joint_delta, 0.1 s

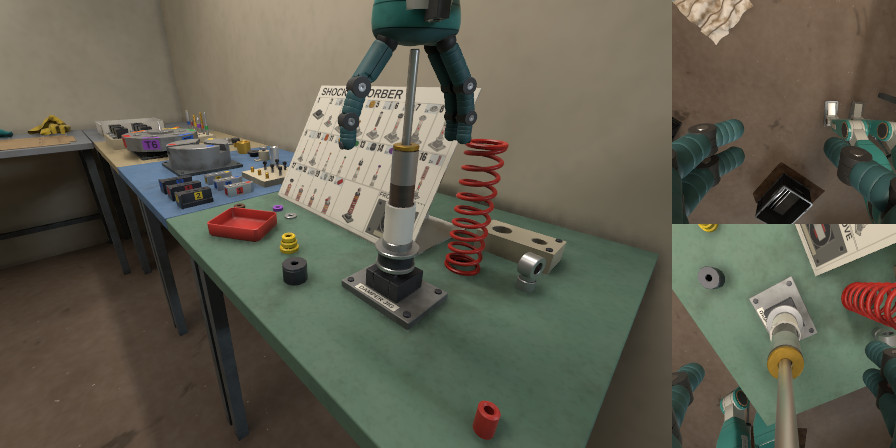R joints 94 102 -81 119 -76 82 -24, 368 -381 223, -1 0 -100, -48 -88 0, 122, tips 0 -70 146, 12 69 147, -12 69 147. L joints 69 119 -50 114 -64 90 -71, 316 464 308, 0 0 -100, 0 -100 0, 60, tips 0 39 145, 12 -38 146, -12 -38 146. Torso joints 471. Base. Head -46 25. Camera 172 -66 275, 63 -65 -42, -72 -70 0

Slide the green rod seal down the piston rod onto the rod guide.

R519504520489522536495481t500510500i500489500m500489500 L500500500500500500500501t500500500i500500500m500500500 B500500500
